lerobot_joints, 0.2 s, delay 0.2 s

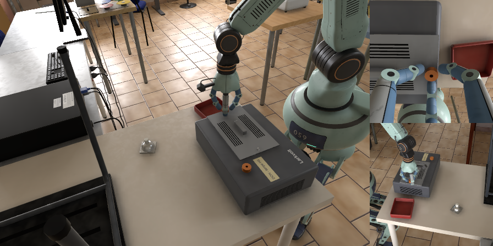R joints 34 2 124 10 44 99, 291 -199 123, 1 0 -100, -76 -65 -1, 30, tips 0 -23 146, 20 11 146, -20 12 147. Torso joints 138. Base. Camera 825 254 664, -46 -60 -65, -74 67 -9
{"j1.pos": 34.3, "j2.pos": 2.3, "j3.pos": 124.3, "j4.pos": 9.9, "j5.pos": 43.8, "j6.pos": 98.9, "grip.pos": 21, "thumb_x.pos": 0.0, "thumb_y.pos": -23.1, "thumb_z.pos": 146.3, "index_x.pos": 19.9, "index_y.pos": 11.3, "index_z.pos": 146.5, "middle_x.pos": -19.7, "middle_y.pos": 11.6, "middle_z.pos": 146.8, "t1.pos": 137.5, "forward.pos": 0.0, "left.pos": 0.0, "turn_left.pos": 0.0}

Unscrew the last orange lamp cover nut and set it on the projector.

{"j1.pos": 34.2, "j2.pos": 2.3, "j3.pos": 124.3, "j4.pos": 9.6, "j5.pos": 43.6, "j6.pos": 141.6, "grip.pos": 14, "thumb_x.pos": 0.0, "thumb_y.pos": -19.1, "thumb_z.pos": 146.3, "index_x.pos": 15.9, "index_y.pos": 9.3, "index_z.pos": 146.5, "middle_x.pos": -14.8, "middle_y.pos": 8.6, "middle_z.pos": 146.8, "t1.pos": 137.5, "forward.pos": 0.0, "left.pos": 0.0, "turn_left.pos": 0.0}
